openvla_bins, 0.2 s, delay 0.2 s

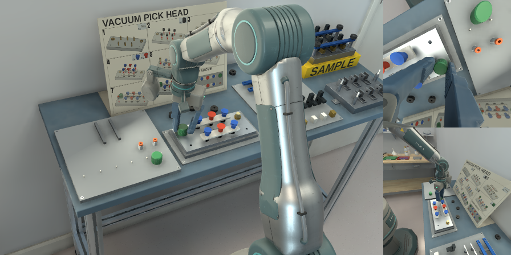R -38 -4 1163, -11 73 67, -97 -23 10, 28. Camera 824, 11 -73 -67

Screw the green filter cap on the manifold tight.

132 126 131 120 186 181 52
